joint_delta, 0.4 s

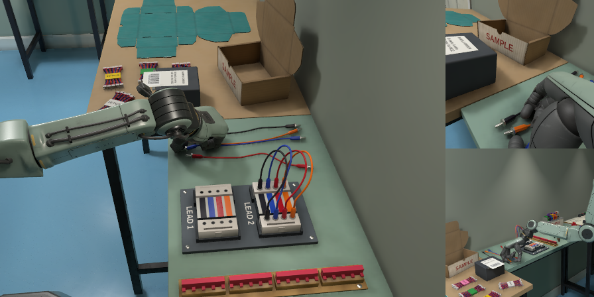R joints -15 5 89 33 -66 -16, 524 270 -2, -23 34 -91, 84 55 0, 19, tips 23 30 129, 23 83 130, 8 52 89, -13 48 80. Torso joints 676. Base. Camera 516 -525 633, 8 77 -64, 100 -9 1

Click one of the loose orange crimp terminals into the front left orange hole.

R500499503501498500501t499500500i500500500m500500500r500500500 B500500500
